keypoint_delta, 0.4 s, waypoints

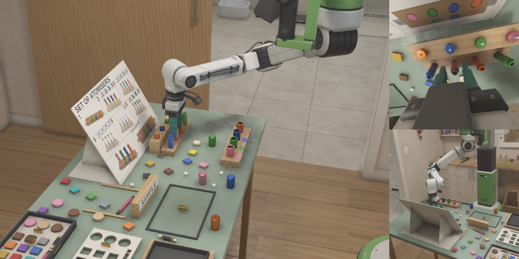R -54 934 1664, 0 100 0, 26 0 97, 39. Base. Camera 1804, 1 49 87, 100 -2 0

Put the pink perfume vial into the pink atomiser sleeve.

R501500500508500538488500463 B500500500
